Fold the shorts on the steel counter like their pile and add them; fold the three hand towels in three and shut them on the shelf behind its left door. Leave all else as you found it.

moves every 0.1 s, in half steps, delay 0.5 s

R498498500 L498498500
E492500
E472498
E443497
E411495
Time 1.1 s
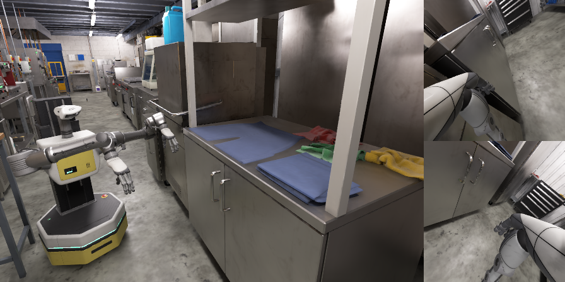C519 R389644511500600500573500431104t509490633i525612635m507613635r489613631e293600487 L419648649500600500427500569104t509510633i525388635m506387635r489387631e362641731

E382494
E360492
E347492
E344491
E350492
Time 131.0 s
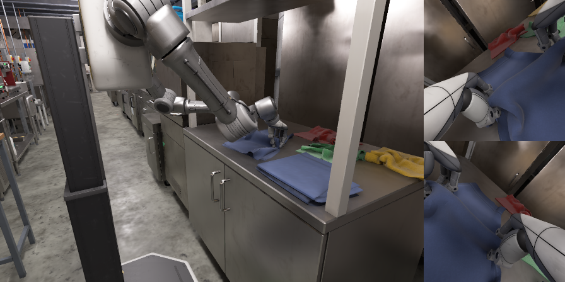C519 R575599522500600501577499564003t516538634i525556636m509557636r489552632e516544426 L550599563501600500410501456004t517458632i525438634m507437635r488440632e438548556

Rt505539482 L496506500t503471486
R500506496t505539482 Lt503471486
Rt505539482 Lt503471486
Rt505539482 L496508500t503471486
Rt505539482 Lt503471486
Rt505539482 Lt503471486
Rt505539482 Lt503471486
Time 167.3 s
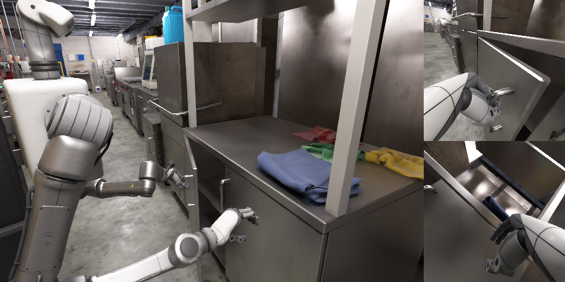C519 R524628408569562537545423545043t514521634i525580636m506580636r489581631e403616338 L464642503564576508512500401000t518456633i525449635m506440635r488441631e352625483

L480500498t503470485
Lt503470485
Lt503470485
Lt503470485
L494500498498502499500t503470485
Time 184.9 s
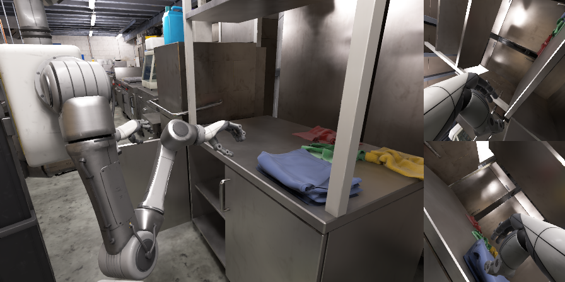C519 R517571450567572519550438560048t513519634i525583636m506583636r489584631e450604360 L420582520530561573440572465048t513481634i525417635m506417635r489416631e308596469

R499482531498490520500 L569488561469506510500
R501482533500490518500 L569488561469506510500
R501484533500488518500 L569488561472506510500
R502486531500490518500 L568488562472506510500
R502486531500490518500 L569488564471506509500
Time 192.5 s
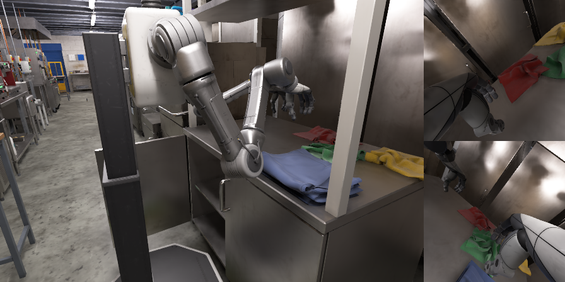C519 R584553484519597513579477557048t513519634i525583636m506583636r489584631e518573416 L594568575508600502404508472048t513481634i525417635m506417635r489416631e486556569

hold
hold
hold
hold
hold
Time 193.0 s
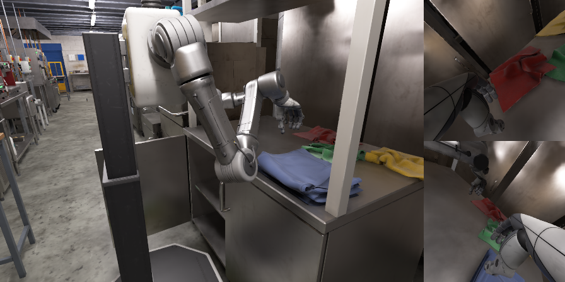C519 R575569488508600506580490559048t513519634i525583636m506583636r489584631e514574413 L611584573499600500405499468048t513481634i525417635m506417635r489416631e500548561

L499498497
R497496497 L495496496
hold
hold
hold
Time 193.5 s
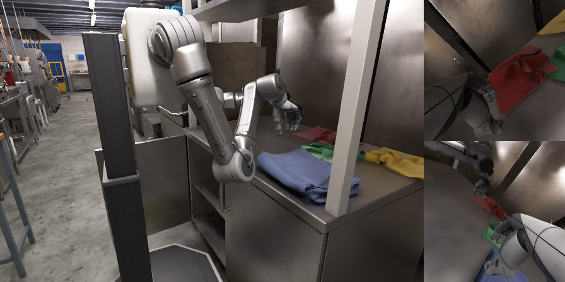C519 R574570489507600505580491559048t513519634i525583636m506583636r489584631e513575413 L612585573500600500405500468048t513481634i525417635m506417635r489416631e501547560

hold
L506508500e508488507
L512518503501500498500e509482514
L513522505e510484506
L514520503501502496500
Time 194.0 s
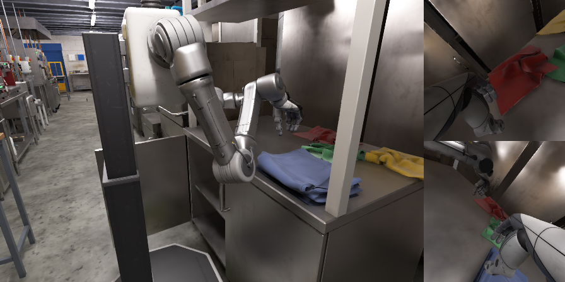C519 R574570489507600505580491559048t513519634i525583636m506583636r489584631e513575413 L612585573500600500405500468048t513481634i525417635m506417635r489416631e500548560

R498498499 L514520501
L512522503
L510522502501500498500
L510522502
L507522503
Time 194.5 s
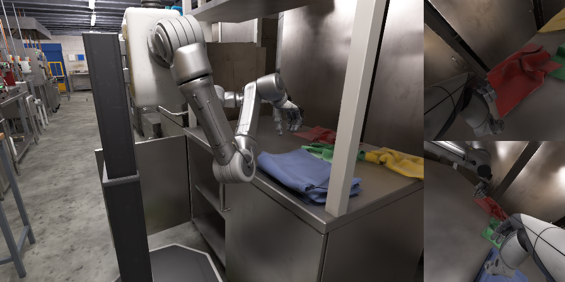C519 R574570489507600505580491559048t513519634i525583636m506583636r489584631e513575413 L615589574501600501405501468048t513481634i525417635m506417635r489416631e502545562

L504524501
L500514500501500498500
L498502499
hold
hold
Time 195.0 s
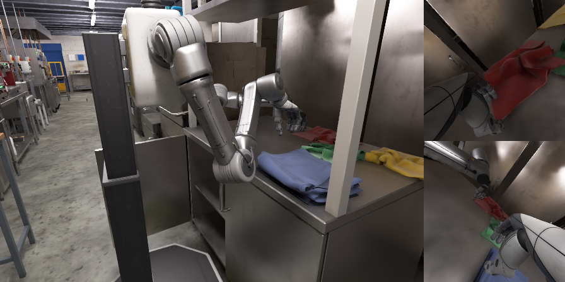C519 R574570489507600505580491559048t513519634i525583636m506583636r489584631e513575413 L619596574502600501405502469048t513481634i525417635m506417635r489416631e505543559

hold
L496498499
hold
L496496499
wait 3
L496498499
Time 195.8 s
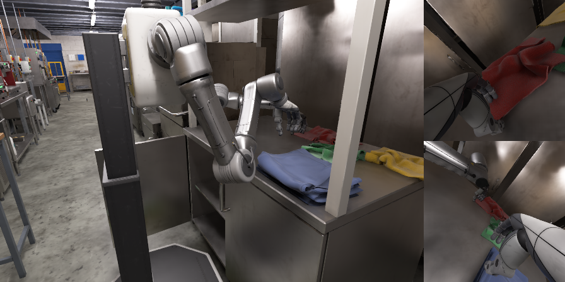C519 R574570489507600505580491559048t513519634i525583636m506583636r489584631e513575413 L619599575503600501405503469048t513481634i525417635m506417635r489416631e506543558

L496500499
L496502499
L498504499
L498504499
L496504499
Li500500501
Lm501499501
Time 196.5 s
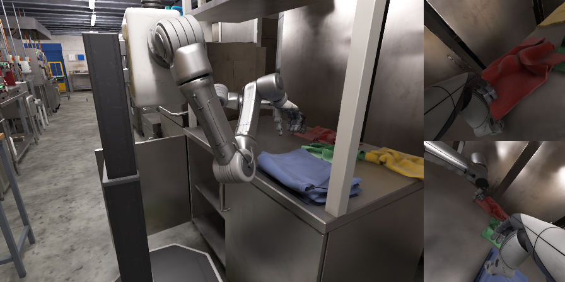C519 R574570489507600505580491559048t513519634i525583636m506583636r489584631e513575413 L619599574503600501405503469048t513481634i525417635m506417635r489416631e506543558

Lt500501500
hold
Li501499500
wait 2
Lt500497500i500504500m500503500r500504500
Lt501496500i500506500m500505500r500505500
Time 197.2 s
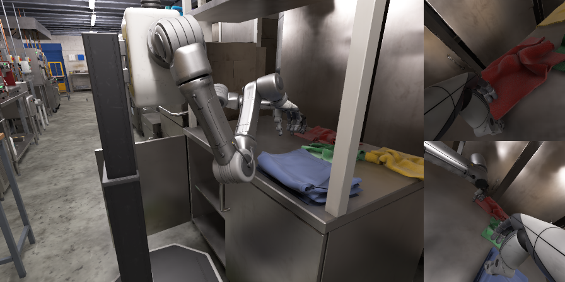C519 R574570489507600505580491559048t513519634i525583636m506583636r489584631e513575413 L619599574503600502405504469048t513481634i524418636m507417635r489416631e506543558

Lr500505500
L496504500t501496500i500506500m500505500r500505500
Lt501496500i500506500m500505500r500505500
Li500506500m500505500r500505500
Lt501497500i500506499m500505500r500505500
Lt501497500i500506499m500504500r500505500
Lt501496500i500505500m500504500r500505500
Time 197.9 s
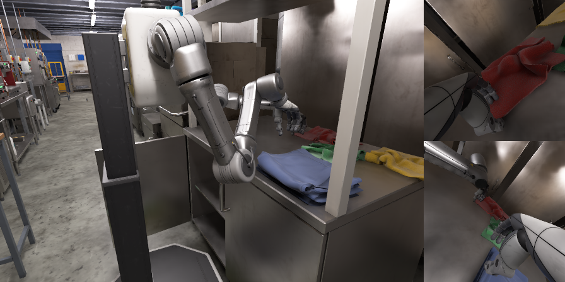C519 R574570489507600505580491559048t513519634i525583636m506583636r489584631e513575413 L619599574503600502405504469040t514478634i525422636m507422635r489422631e506543558

Lm500504500r500505500
Lt501496500i500504500m500504500r500505500
Lt501496500i500505500m500504500r500505500
Lt501496500i500505500m500504500r500505500
Lt501496500i500505500m500504501r500505500
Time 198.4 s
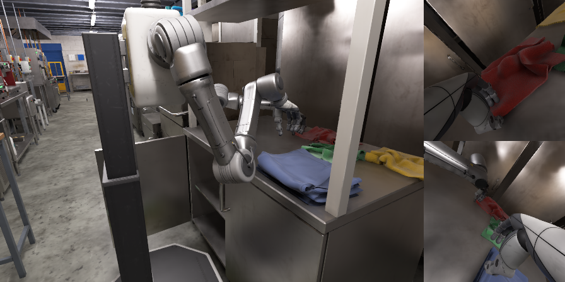C519 R574570489507600505580491559048t513519634i525583636m506583636r489584631e513575413 L619599574503600502405504469027t515473634i525431635m507430635r489430631e506543558

Lt501496501i500505500m500504501r500505500
Lt501496500i500505500m500504500r500505500
Lt501495500i500505500m500505500r500506500
Lt501494500i500506500m500505500r500506500
Lt501494500i499506499m499505500
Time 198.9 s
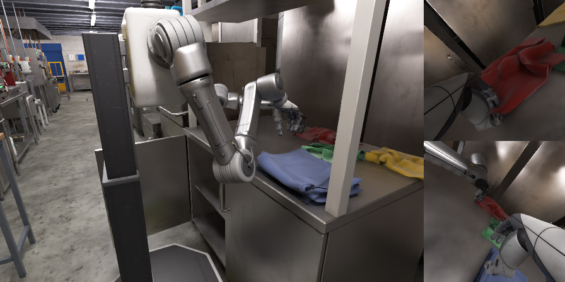C519 R574570489507600505580491559048t513519634i525583636m506583636r489584631e513575413 L619599574503600501405504469015t516467634i525437635m507436635r489438632e506543558

Lt501497499i499501499m499506499
L496506500m500507499
L496504500t502487497i499507498m500503498r500501500
Lt503473491i497515495m499505496
Lt505462484i495521491m499508495
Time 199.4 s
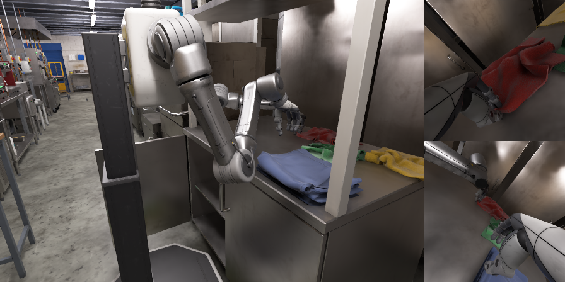C519 R574570489507600505580491559048t513519634i525583636m506583636r489584631e513575413 L619599574503600502405504469005t516464635i526443636m507442636r489447632e506543558

Lt505461482i495521490m499511494
Lt505462482
Lt505462482i494521490
L496504500t505462482
Lt505462482
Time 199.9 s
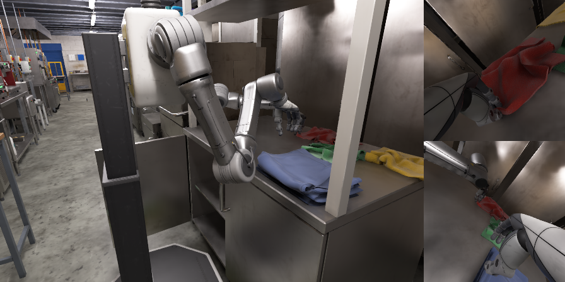C519 R574570489507600505580491559048t513519634i525583636m506583636r489584631e513575413 L619599574503600501405504469002t516462635i525445636m506443635r489449632e506543558

Lt505462482m499512494
Lt505462482
Lt505462482
Lt505462482
L496502500t505462482
Lt505462482
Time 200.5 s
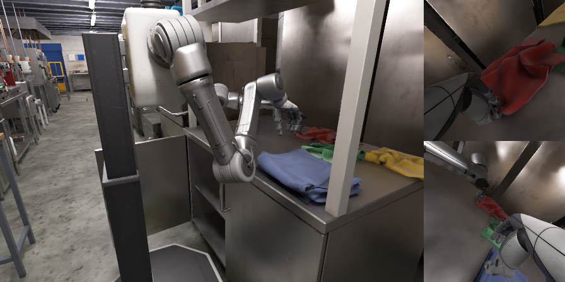C519 R574570489507600505580491559048t513519634i525583636m506583636r489584631e513575413 L619599575503600501405503469001t517461635i526445636m506443636r489449632e506543558

L496504500t505463482
Lt505463482m501513494
Lt505463482
Lt505463482
Lt505462482i493522490
L496504499t505462482
Lt505462481m498514493
Lt505461481
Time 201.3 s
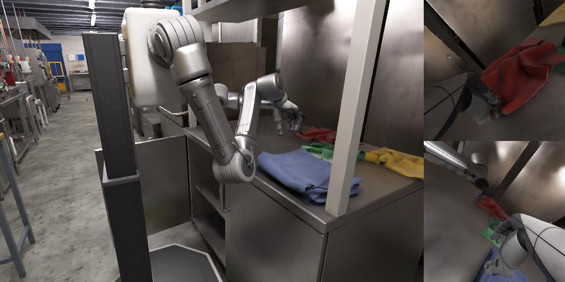C519 R574570489507600505580491559048t513519634i525583636m506583636r489584631e513575413 L619599575503600501405503469000t517460635i527445636m506443636r489449632e506543558

R497500507 L486496503501500498500t505461481
R493500517 L466478510501498492500t505461481
R491502522 L448472516502498490500t505461481
R490504524499500502500e515492506 L439482519501500492500t505461481i494522489
R494506526e523488501 L435494517t505461481
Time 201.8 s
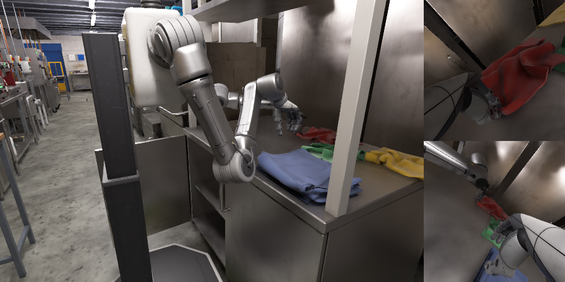C519 R574570489507600505580491559048t513519634i525583636m506583636r489584631e513575413 L619599574503600501405503469000t517461635i526446636m508443636r489449632e506543558

R497506525e523490503 L437498518501500496500t505461481
R499506523e519492507 L438498516501502496500t505461481
R497506523 L437498518501502498500t505461481
R497506525500498500500 L437498518501500498500t505461481
R497506525 L435500517501500498500t505461481
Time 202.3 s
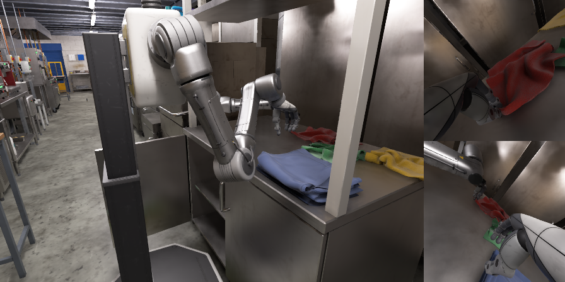C519 R573571493507600505580492559048t513519634i525583636m506583636r489584631e514574415 L610595577509600503406510468000t517460635i525446636m508443636r489449632e494552564

R497506525499500502500 L435500517501502498500t505461481
R497506525e514492514 L438498516501502496500t505462481
R497506523e522490504 L439498519t505462481
R497506523e525488503 L438500516501500498500t505462481
R497506523500500500500e521488506 L438500516501502498500t505462481
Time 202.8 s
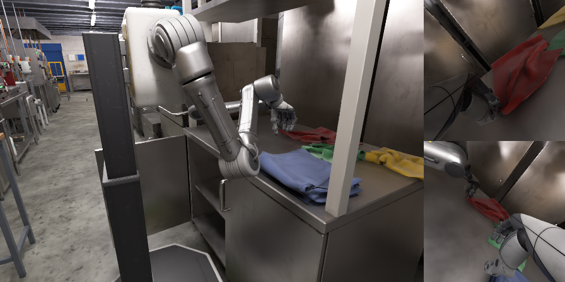C519 R573573500506600505580492560048t513519634i525583636m506583636r489584631e518573417 L594595582512599504406513469000t517460635i526445636m508443636r489449632e477561570

R497506523e520488508 L437498518501502496500t505462481
R497506523e520488508 L438498516t505462481
R497506525499500502500e522488511 L438500516499500497500t505462481
R497506523e518490514 L440500517500500496500t505462481
R497506523 L440500517501502496500t505462481
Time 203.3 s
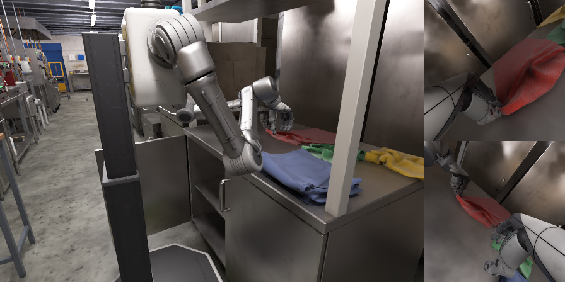C519 R573575507505600504580493560048t513519634i525583636m506583636r489584631e522571420 L577595587515599505406516470000t517460635i526445636m508443636r489449632e459566574

R498502516 L453498511t505462481
R497500507 L474498505t505462481
L494498500t505462481
Lt505462481
Lt505462481
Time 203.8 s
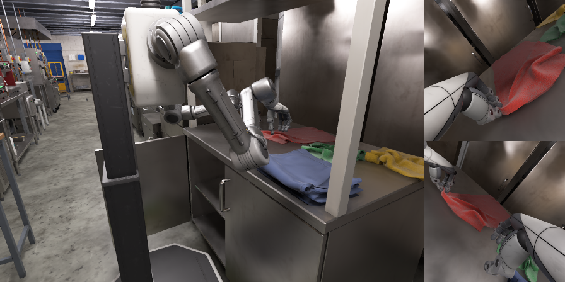C519 R572577514504600503580495560048t513519634i525583636m506583636r489584631e526568422 L561595592519598505406520471000t517460635i526445636m508443636r489449632e441567578

R499498497 Lt505462481
Lt505462481
R497496497 Lt505462481
Lt505462481
Lt505462481
